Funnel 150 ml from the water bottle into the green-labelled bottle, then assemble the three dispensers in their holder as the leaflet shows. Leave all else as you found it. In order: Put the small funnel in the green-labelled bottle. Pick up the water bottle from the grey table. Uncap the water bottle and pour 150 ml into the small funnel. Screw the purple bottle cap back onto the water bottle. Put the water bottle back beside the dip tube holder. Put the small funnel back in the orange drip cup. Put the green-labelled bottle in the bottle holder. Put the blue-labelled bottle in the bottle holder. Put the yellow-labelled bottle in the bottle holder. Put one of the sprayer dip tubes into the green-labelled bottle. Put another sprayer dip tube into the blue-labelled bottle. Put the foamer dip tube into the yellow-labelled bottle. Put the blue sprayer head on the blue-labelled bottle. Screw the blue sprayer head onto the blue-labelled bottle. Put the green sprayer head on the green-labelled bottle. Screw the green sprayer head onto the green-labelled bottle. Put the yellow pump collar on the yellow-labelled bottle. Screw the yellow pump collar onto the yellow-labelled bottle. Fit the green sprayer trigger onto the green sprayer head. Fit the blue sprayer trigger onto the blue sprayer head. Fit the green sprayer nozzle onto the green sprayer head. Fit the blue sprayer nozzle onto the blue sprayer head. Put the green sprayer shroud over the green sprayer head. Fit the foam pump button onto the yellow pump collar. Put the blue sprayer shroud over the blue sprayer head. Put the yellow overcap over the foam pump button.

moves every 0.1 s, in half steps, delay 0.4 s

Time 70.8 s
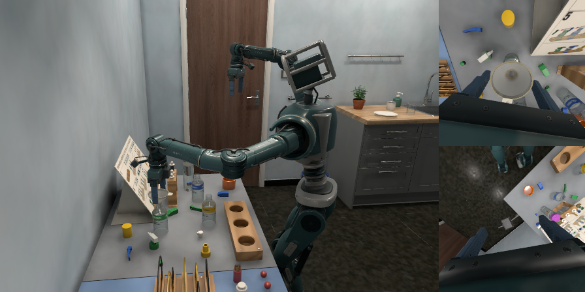C519 R520570653500600500459500409110e588529681 L441646521499600500512500599092e510599491

L500462500
L507438512
L522430539
L541440568499498502485
L559460592497494505500
L572480605494492513500
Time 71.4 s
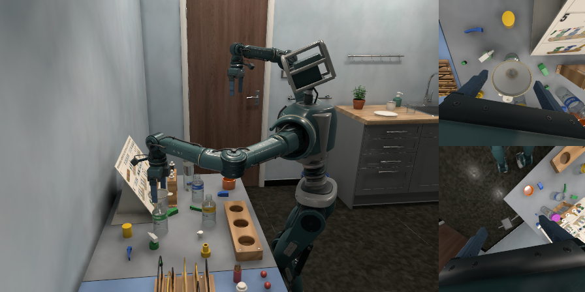C519 R520570653500600500459500409110e588528681 L441643521499600501512500599097e510598491

L575494607491488521500e495496504
Re499504497 L576504606490484527500e487500516
L576510606490482529500e473506537
L575516607491482532500e461508556
L571522607491482535500e452492576
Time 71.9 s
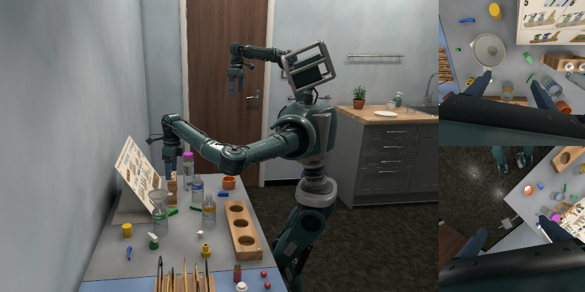C519 R520570653501600500459500409110e588529681 L453629539494600497509503600082e509596492

L564524610491480535500e442472601
Re501500498 L557526613492480538500e443452630
L549532614492480541500e452442655
L538534616494482542500e471438678
L524538619497482541500e496446694
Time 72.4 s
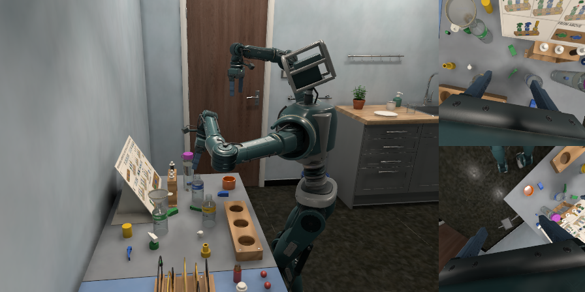C519 R520570653501600500459500409110e588528681 L472632567467593484490514599082e501596503

L506540621497484541500e523454697
L486542615497486541500e546466684
L465540604498490539500e550504649
L450538579500492533500e539534600
L444538537502494523500e518540548
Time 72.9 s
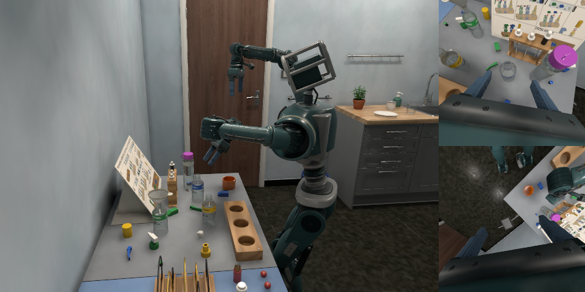C519 R520569653500600500459500409110e588528680 L484641598439573469467512594082e492582546

L451532506501498513500e502530511
L473518497e497516498
L491506499e498502496
hold
hold
